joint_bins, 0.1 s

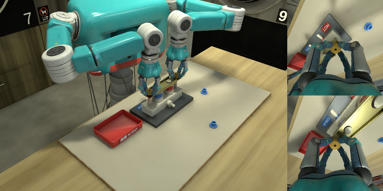R joints 86 40 -61 105 -88 100 -109, 423 -94 911, 0 0 -100, 98 20 0, 22, tips 0 -18 123, 18 0 123, 0 17 123, -17 0 123. L joints 89 35 -62 110 -86 99 -162, 380 59 913, 0 0 -100, -27 96 0, 23, tips 0 19 123, 17 0 123, 0 -17 123, -19 0 123. Torso joints 339. Base. Camera 1110 -539 1477, -69 42 -58, 52 85 -1

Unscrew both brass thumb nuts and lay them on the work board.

128 128 128 128 128 128 91 15 128 126 130 132 128 131 128 131 130 125 128 130 128 128 128 128 128 128 128 16 128 128 128 128 128 128 128 128 128 128 128 128 128 128 128 128
